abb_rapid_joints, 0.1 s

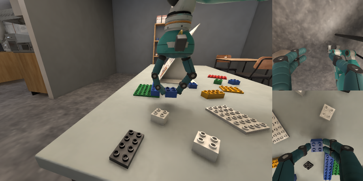R joints 95 90 -62 136 93 -84 14, 387 -247 52, -1 0 -100, 55 83 0, 28, tips 0 -25 145, 12 20 146, -12 20 146. L joints 136 125 -83 132 -66 100 -52, 330 391 195, 0 0 -100, 0 -100 0, 60, tips 0 39 145, 12 -38 147, -12 -38 147. Torso joints 309. Base. Camera 171 -39 151, 85 -39 -35, -42 -91 0
T_ROB_R: MoveAbsJ [95.4,90.1,-61.6,135.8,93.0,-84.1,13.6], vmax, fine, tool0;
T_ROB_R: g_MoveTo 28.3;
T_ROB_R: Set_thumb [0.0,-25.2,144.9];
T_ROB_R: Set_index [11.5,20.2,146.3];
T_ROB_R: Set_middle [-11.5,20.0,145.9];
T_ROB_L: MoveAbsJ [136.2,124.6,-82.7,131.5,-66.4,100.4,-52.0], vmax, fine, tool0;
T_ROB_L: g_MoveTo 60.4;
T_ROB_L: Set_thumb [0.0,39.3,145.3];
T_ROB_L: Set_index [11.5,-38.2,146.6];
T_ROB_L: Set_middle [-11.5,-38.2,146.6];
Set_torso [309.5];
Set_base [0.0,0.0,0.0];

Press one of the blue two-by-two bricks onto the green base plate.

T_ROB_R: MoveAbsJ [98.4,85.7,-60.6,126.0,94.9,-88.6,8.9], vmax, fine, tool0;
T_ROB_R: g_MoveTo 12.5;
T_ROB_R: Set_thumb [0.0,-15.4,142.3];
T_ROB_R: Set_index [11.5,14.2,144.7];
T_ROB_R: Set_middle [-11.5,14.1,144.3];
T_ROB_L: MoveAbsJ [136.2,124.6,-82.8,131.5,-66.4,100.4,-52.0], vmax, fine, tool0;
T_ROB_L: Set_thumb [0.0,39.1,145.4];
T_ROB_L: Set_index [11.5,-38.9,146.5];
T_ROB_L: Set_middle [-11.5,-38.9,146.5];
Set_base [0.1,0.0,0.0];
